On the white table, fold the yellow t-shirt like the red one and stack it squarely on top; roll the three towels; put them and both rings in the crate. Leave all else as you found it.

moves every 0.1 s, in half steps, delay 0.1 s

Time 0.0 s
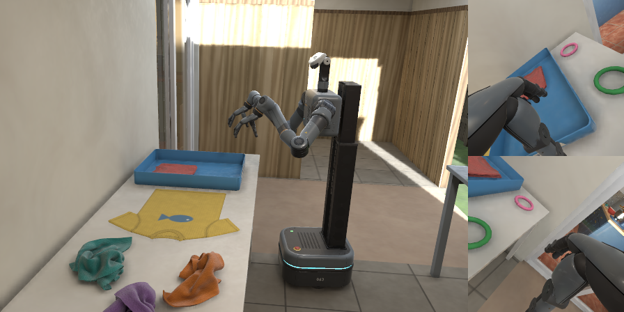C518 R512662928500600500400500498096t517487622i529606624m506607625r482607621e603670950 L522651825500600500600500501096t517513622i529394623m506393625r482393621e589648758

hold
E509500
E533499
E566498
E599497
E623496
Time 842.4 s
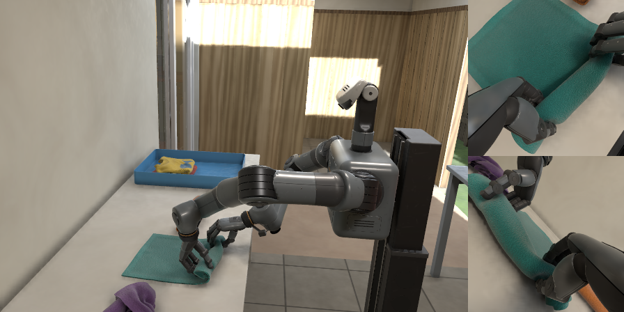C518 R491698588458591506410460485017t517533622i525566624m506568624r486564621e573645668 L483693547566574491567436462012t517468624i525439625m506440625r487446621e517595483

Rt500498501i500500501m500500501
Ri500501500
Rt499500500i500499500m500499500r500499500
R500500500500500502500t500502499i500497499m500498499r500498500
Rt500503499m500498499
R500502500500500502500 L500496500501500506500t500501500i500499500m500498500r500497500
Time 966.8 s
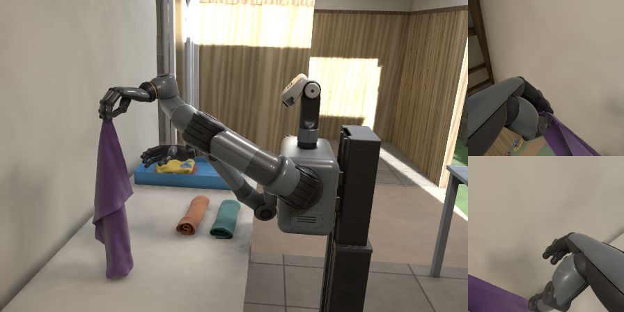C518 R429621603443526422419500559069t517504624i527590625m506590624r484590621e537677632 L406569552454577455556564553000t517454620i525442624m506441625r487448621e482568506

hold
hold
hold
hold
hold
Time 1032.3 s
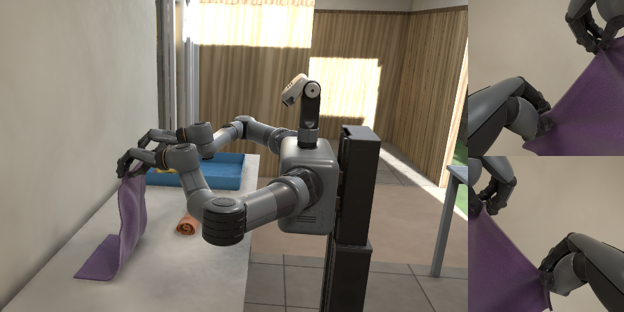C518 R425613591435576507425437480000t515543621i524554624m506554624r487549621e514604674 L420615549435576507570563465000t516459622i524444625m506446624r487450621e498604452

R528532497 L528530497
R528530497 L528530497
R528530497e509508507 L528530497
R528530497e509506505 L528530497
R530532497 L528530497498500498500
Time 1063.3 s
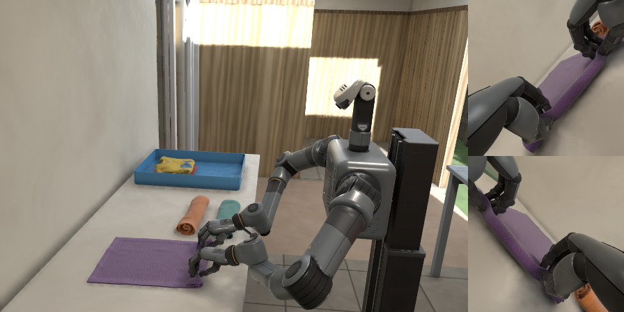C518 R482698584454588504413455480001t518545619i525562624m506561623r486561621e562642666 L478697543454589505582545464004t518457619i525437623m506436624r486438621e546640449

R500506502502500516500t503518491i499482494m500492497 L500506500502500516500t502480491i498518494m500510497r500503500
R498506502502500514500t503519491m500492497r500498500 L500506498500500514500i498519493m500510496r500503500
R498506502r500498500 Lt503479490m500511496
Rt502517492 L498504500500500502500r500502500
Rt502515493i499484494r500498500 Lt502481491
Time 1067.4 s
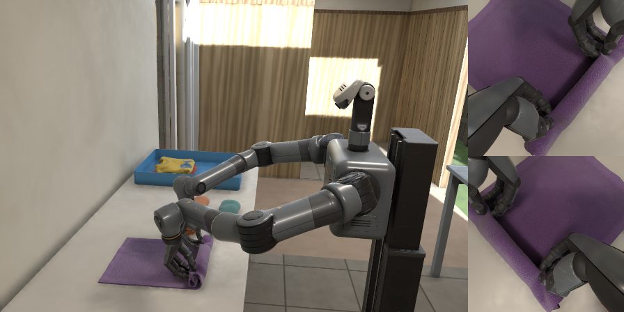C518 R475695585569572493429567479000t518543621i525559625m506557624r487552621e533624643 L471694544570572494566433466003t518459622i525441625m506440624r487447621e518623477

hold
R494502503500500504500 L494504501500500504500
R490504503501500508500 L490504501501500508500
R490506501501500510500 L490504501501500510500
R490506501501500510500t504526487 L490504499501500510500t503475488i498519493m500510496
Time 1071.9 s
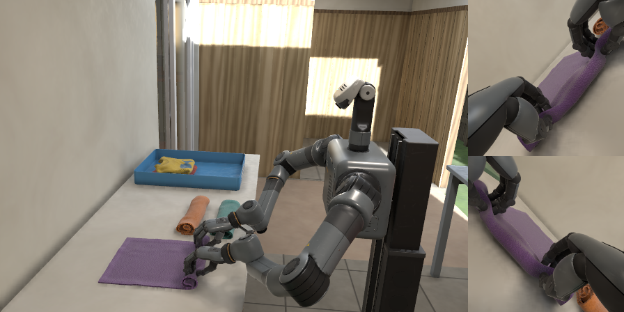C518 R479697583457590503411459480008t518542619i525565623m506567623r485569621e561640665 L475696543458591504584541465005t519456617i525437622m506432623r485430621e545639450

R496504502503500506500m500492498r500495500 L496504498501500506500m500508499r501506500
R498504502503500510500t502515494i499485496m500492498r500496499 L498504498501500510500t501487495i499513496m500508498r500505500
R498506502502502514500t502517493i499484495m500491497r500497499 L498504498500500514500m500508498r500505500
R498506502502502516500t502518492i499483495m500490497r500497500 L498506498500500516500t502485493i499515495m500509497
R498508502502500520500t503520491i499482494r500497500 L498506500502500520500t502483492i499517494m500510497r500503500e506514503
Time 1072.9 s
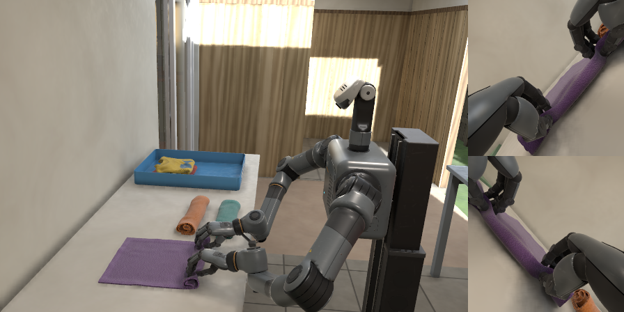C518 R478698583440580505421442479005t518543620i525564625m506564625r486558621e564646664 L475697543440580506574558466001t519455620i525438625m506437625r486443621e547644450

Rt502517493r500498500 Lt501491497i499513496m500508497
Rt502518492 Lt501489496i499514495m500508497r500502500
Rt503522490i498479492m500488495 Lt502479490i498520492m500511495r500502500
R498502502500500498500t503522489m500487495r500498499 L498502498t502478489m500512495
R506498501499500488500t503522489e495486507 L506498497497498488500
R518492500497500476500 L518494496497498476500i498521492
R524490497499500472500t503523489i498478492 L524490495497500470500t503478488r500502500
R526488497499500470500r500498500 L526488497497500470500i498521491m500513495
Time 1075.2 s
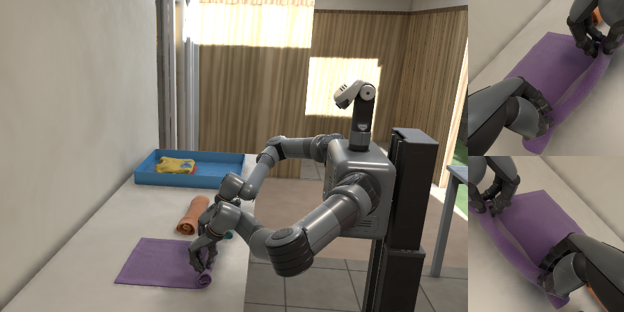C518 R486689583519598499404518481004t518539622i525560625m506559625r487554621e551624665 L482689542519598498592482465000t518457621i525440625m506440625r487447621e535621451

R470502503497500472500r500498500 L470502503499500472500e469486532
R472500501497500472500i498480491 L472502501497500472500t503473486i498521491r500501500
R474500501497500472500 L472502501497500472500
R474506503497500472500m500489495 L474506503497500472500
R472512503497500472500 L474510503497500472500i498521491
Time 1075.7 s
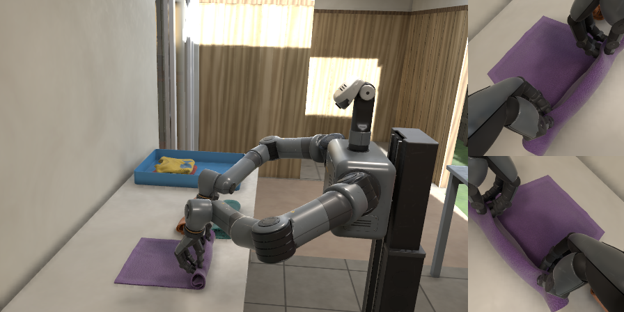C518 R479690583544590496412542480004t518538623i525559624m506558625r487552622e543621658 L475689542544590496584458465000t518458622i525441625m506441625r487448621e527619460

R474514503497500472500 L474514503497500472500
R474514503497500474500t504532484e468504451 L474514503497500474500
R474516503499500474500e468504443 L474516501497500474500
R476514503499500474500e469506439 L476516501499500474500
R486510502498500482500e481508458 L484510502500500482500
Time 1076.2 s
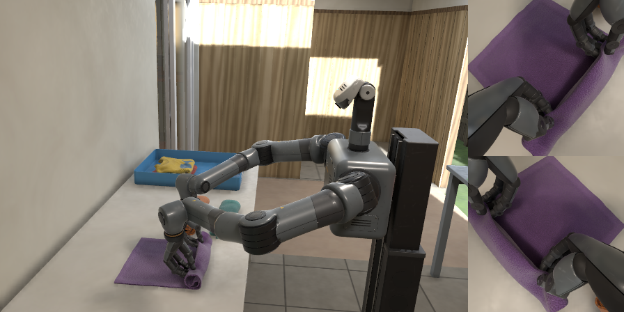C518 R473693584565576495425563479004t518538623i525558624m506558624r487552621e534623645 L469692543566575494570437466000t518458622i525442625m506441625r487448621e519622474

Re492502485
Lt503471485
hold
hold
hold
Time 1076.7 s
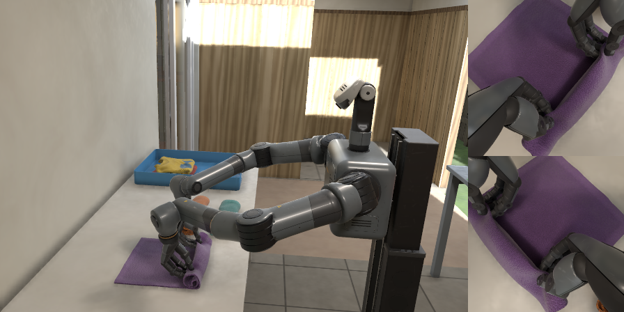C518 R472694584569572494429567478004t518538623i525558624m506557624r487552621e532623639 L468693543569572494566433466000t518458622i525442625m506442625r487448621e518623479

R498502502 L498504498m500512494
R498502502
hold
hold
R492502501501500508500 L492504499499500508500
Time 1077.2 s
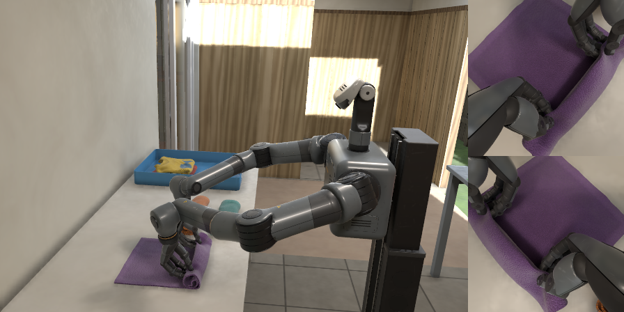C518 R471694584569572494429567478004t518538623i525558624m506557624r487552621e532624639 L468693543569572494566433466000t518458622i525442625m506442625r487448621e518623479

R486504502502500516500t504532484 L486506502500500516500t503472485
R490502503502500520500t502525490i499485495m500492497r500501500 L490502501502500520500t502479491i499516494m500509496r500499500
R494498503502500522500t500509497i500495498m500498499r499505500 L496498500502500522500t500495498i499506498m500503498r500495500
R496494500502500522500t499497500i500501500m500502500r499508499 L498496500502500522500t499507501i500500499m500499499r499492500
R496494500502500522500t499496501 L496496500502500522500t499508501i500500499
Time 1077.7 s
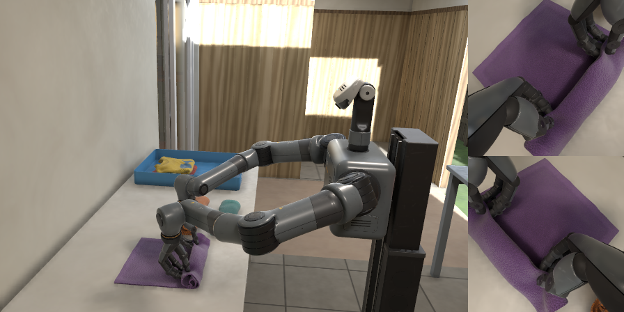C518 R469695585557582495419555479006t518537623i525560625m506559625r487555621e533623644 L465694543557582495576445466002t518459622i525441625m506441625r487445621e519623475

R492498503503500524500t499493500i500504500m500505499r499507500 L492498501503500526500t499512502i500495500m500495500r499493500
R492500503501500528500i500502500m500503499r500503500 L492500501503500528500i500496500m500497500r500497500
R494500501501500530500t500491500i501507500m500507500r499507500 L494500501503500528500t499512500i501493500m500493500r499493500e513494472
R494498501503500530500t500496500i500502500m500502500r500503500 L494498501501500530500t499507500i500498500m500498500r500497500
R492498501503500530500t500494500i501506500m500506500r499507500 L492498501501500532500t500510499i501494500m500493500r499493500
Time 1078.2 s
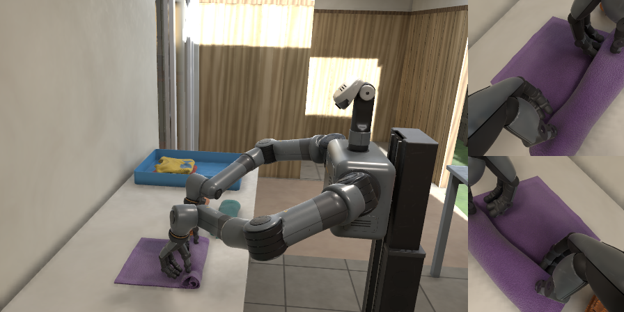C518 R466695585535594497408534480022t517527624i525566625m506566624r486565621e538623651 L462694543535593497587466465022t517474624i525435624m506435624r486435621e522622467

R492498501503500530500t500496500i501505500m500505500r499506500 L492500501503500530500t500505499i501494500m500494500r499494500
R496500498500500520500m500505500 L496500500502500518500t501501500
L500500500501500506500
R498500500500500500500 L500500500
Lt500499500
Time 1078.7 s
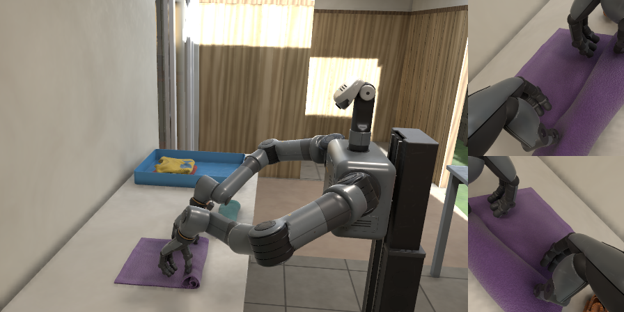C518 R464695585518598498403518481032t517523624i526571625m506571624r485571621e542625656 L461694544519598498592482465034t517479623i526429624m506429624r485429621e526623463

hold
hold
R502498500 L502498502
R502498500
L500498500
L500498500
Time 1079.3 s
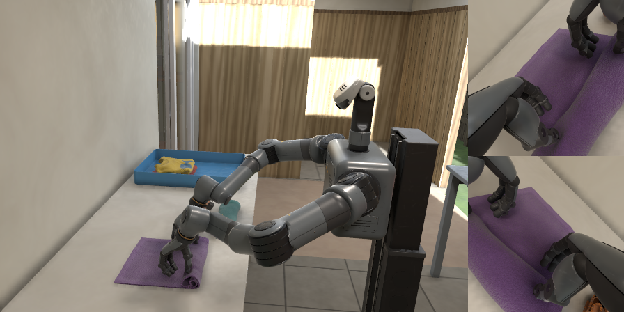C518 R464694585519598498404518481032t517522624i526571625m506571624r485571621e541624655 L461694544519598498592481465033t517478623i526429624m506429624r485429621e526623463

hold
hold
R504486498500498504500t500498500i500502500m500502500r500502500e503486508 L506486499501498506500t500501500i500498500m500498500r500498500
R504470498501496508500 L510472497501496510500t500503500i500496500m500496500r500496500
R504462498501494512500t500497500i500503500m500503500r500503500 L513464494501494510500
R508468497501494512500 L513466494501494510500t500503500
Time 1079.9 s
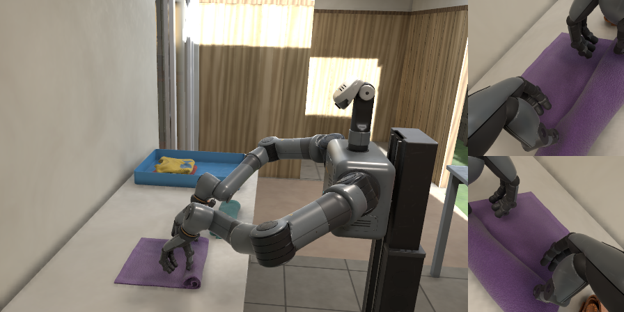C518 R464690585515599499403514479036t517521624i526573625m506573624r485573621e542622657 L462690543514599499593486466037t517480623i526426624m506426624r485426621e527622461

R520482498502496516500t500496500i500503500m500503500r500504500 L522480498500496516500t500503500i500498500m500498500r500498500
R530496499500500520500t500498500m500502500r500502500 L532496499500500520500t500503500i500497500m500498500r500498500
R538502496500500522500t500496500i500504500m500504500r500504500 L540504498500500522500t500504500i500496500m500496500r500496500
R540502496500500522500t500498500i500502500m500502500r500501500 L540502496501500524500t500502500m500497500
R540504498503500524500t500495500i500504500m500504500r500504500 L540502496501500524500t500504500i500497500m500496500r500496500
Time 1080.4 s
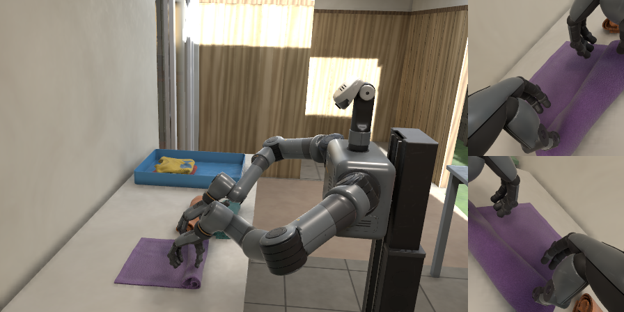C518 R471687584497600500403497477044t517517624i526577625m506578624r485578621e548623662 L469686543497600500595502469046t517484623i526422624m506422624r485422621e532622454

R538506496503500524500t500498500i500502500m500501500r500502500 L538504498502500522500t500502500m500498500e526514479
R526510497501500524500t500495500i500504500m500504500r500505500 L526508497503500524500t500504500i500496500m500497500r500497500
R514514498501500526500t500498500i500502500m500502500r500502500 L516514498501502526500t500502500i500498500
R510516501501500526500t500495500i500504500m500505500r500504500 L510516501501502526500t500504500i500496500m500496500r500496500
R510518499503500526500t500498500i500502500m500502500r500502500 L508516501501500526500t500502500i500498500m500498500r500498500
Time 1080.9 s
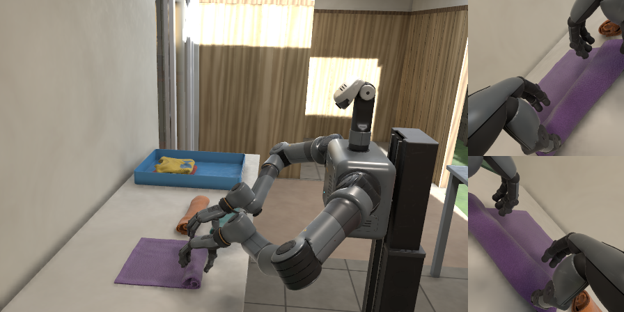C518 R477689583474597501406475477053t516512624i527581625m506582624r484582621e556631667 L475688542474597501592525468054t517488623i527418624m506418624r484418621e539628449

R510518499503500526500t500495500i500505500m500504500r500505500e520530500 L508516499501500528500t500504500i500496500m500496500r500496500
R508516499501500526500t500498500i500502500m500501500r500502500 L508518499501500526500t500502500i500499500m500499500r500499500
R504516502500500518500m500501500 L508518499500500518500t500501500
R504520500501498510500t501502500i500498500m500498500r500498500 L504518500501500508500t500498500i500502500m500502500r500502500
R502520500t501505500m500499500 L500518500500500504500t500495500i500503500m500501500
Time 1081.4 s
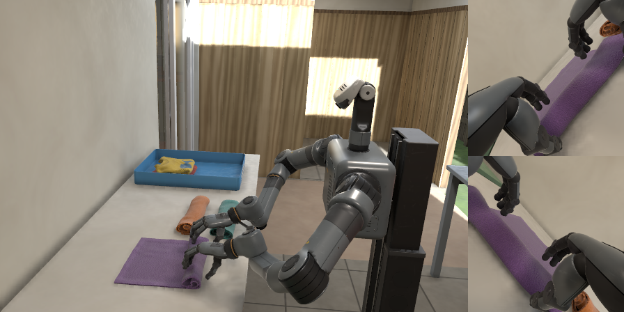C518 R478693583455589502413457477060t516508624i527585625m506585624r484586621e562639667 L477692542455589502585543469060t517492623i527415624m506415624r484415621e544637449

R500518500500500502500t500502500m500498500r500498500 L500518500500500504500t500497500m500502500
R498512500t500501500m500499500r500496500 L500512500t500496500i500503500r501506500
R496508502t501509500i500494500m500496500r501494500 L496508500500500498500t501488499i499508500m500505500r501507500
R492510503500500498500t502520497i499488499m500493499r501494500 L492510501t502477497i499514499m500508499r501506500
R490510503t502524496i499486498m500492499r500495500 L490508501500500498500t503474495i499516498m500510499r500505500
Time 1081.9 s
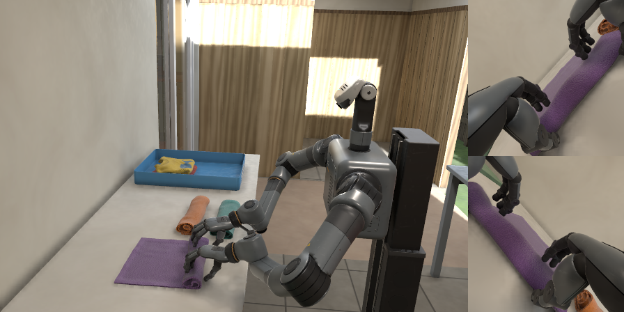C518 R479696583454589502414456476048t517516624i527580625m506581624r484580621e563642666 L477695542454589502584544469044t517481623i526422624m506419624r485422621e545639450

R494504501500500498500t502529491i499482496m500488498r501493500 L494504501500500496500t503473492i499517496m500512498r501507499e492492501
R496500500500500496500t502524492i499483496m500487498r501492500 L498500500t502480493i499515496m500512498r501509499
R496502500t502515495i499486497m500489498r501491500 L498502500500500498500t501490497i499511498m500509499r501509500
R496504500500500498500t501506499m500492499r501492500 L496504498500500498500t500494498r501507500
R496506500500500502500t500504499i499491498r501493500 L494504499500500502500t500494498r500505500
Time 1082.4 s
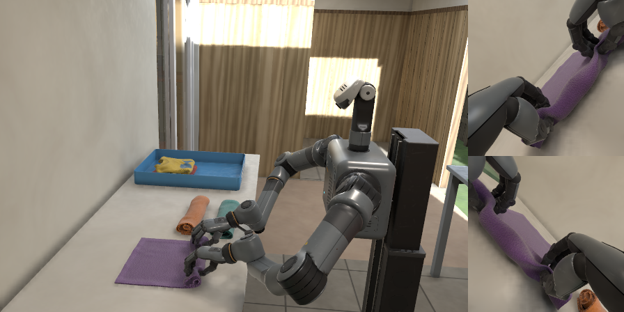C518 R477697583456590502413458476003t519545617i525563623m506566622r486568621e562642665 L475696542456590502585542469009t519459619i525435623m506433623r486433621e543638450

R496504502501500508500t500506498i499490497m500494499r501494500 L496504498501500508500t500491497i499511497m500506499r500504500
R498504502502500514500m500494499 L498506498502500514500t500489496i499512497m500507499r500503500
R498506502502500518500t501510496i499487496m500493498r500497500 L498506498500500518500t501485494i499514496m500508498r500503500
R498508502500502522500t501514494i499485496m500492498r500498500e510518495 L498506498500500522500t502481491i499517494m500509497
R498506502501502524500t501515493i499484495m500491497r500498500 L498508498500500522500t502479491i499518494m500509497r500502500
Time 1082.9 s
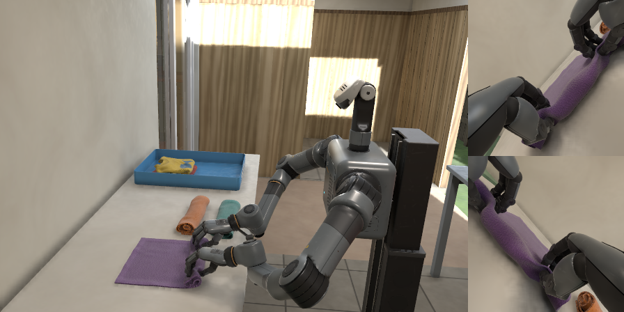C518 R476698583446584502418448476002t519545618i525563623m506563623r486561621e563644665 L474696542446584502580552469007t519459620i525437624m506435624r486439621e545641451

R498506502502500516500i499484494r500498500 L498506500500500514500m500509497r500502500
Rt501514494i499484495m500491497r500497500 L498504498r500502500
Rt501511496i499486496 Lt501482492m500510497r500503500
Rt500509497i499487496m500492498 Lt501485493i499517494m500509497
Rt500507498i499488496m500493498r500498500 Lt500487495i499515495
Rt500509497i499487496m500492497 Lt501485494i499516495
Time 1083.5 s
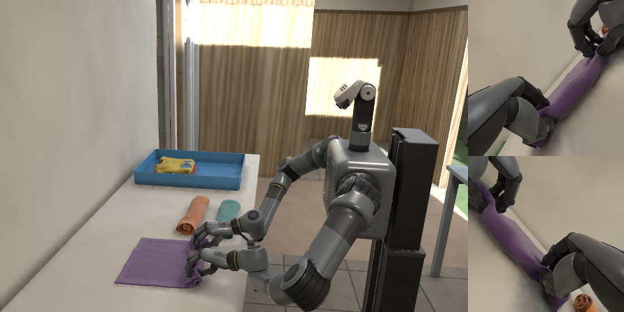C518 R476698583439579503423441476001t519545619i525562624m506562625r486558621e565647664 L474697542439579503575559469006t519458620i525436624m506436624r486442621e546643452

Rt502518492i498481493m500489495 Lt502479490i498520493m500511496
R500504502500500498500t502519491 L500504498t502478489i498521492r500501500
R506502501499500490500t502520490i498480492m500488495r500499500 L508500497499500492500t502477489m500511496
R516498500500500482500r500498500 L516498496500500482500m500511496r500502500
R522496498500500478500i498479492 L522494496500500478500
R524494497500500478500t502520490 L524494497498500478500i498521492m500512496e495478490
R522494500500500478500 L522494498498500478500e493476493
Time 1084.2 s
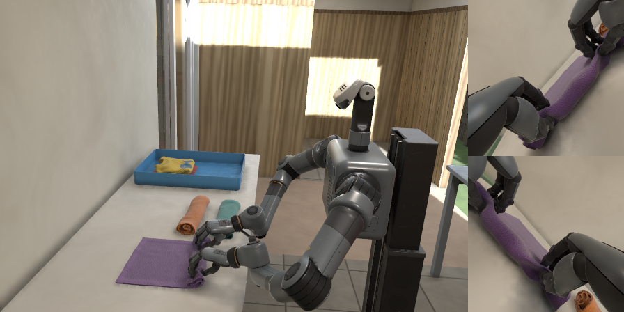C518 R479697583447585502417449476000t519545619i525562625m506562625r487556622e565644666 L477696542448585503580551469005t519459621i525437625m506437625r487443622e546641450

R522494500500500478500m500487495 L520492498498500478500t502476488
R520488498500502478500t502521489r500499499 L520488498500500478500i498522492m500512495r500501499
R522484498499502476500i498479492 L520484496499500476500t502475488
R522482498499502474500t502522489r500499500 L520482498499500476500r500502500
R522482498499502474500i498479491r500499500 L520482498497500474500t502474487i498522491m500512495
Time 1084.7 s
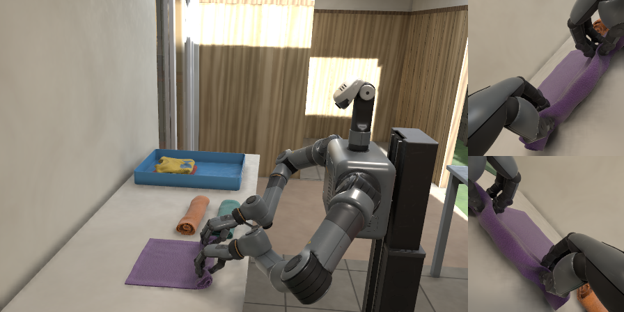C518 R486695582466594502408467477000t519545620i525562625m506561625r487555621e563639668 L484694541466594502589533468005t519460621i525438625m506438625r487444621e545635447

R520482498497500476500 L520482498497500474500
R518482498497500476500i498478491m500487494r500499500e485466506 L518482498499502476500
R508484499499502476500 L506484499499502476500t502473487
R496488500499502474500 L492488499497502474500
R488488499499502474500t502524488r500499500 L484490500497500474500e473464511
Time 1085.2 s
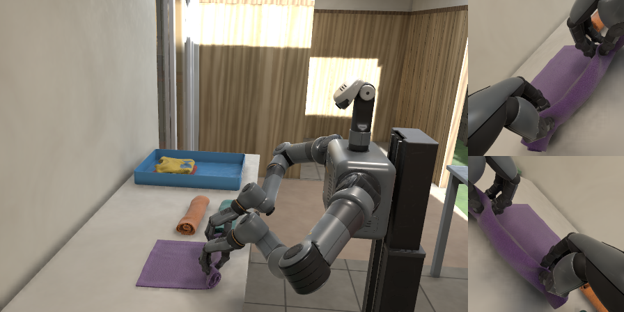C518 R491691582488599501403489478000t519544620i525561625m506561625r487554621e559631669 L489690541489599501594511467005t519460621i525439625m506438625r487445621e543627446

R486490502497502474500 L484490502499500476500m500512495r500501499e477468511
R486490502497502476500 L486490502499502476500
R486490502497500476500 L486492502499502474500i498522491
R480494502499500474500 L478494502497502474500r500501500
R474498503499502472500 L470498501497500472500
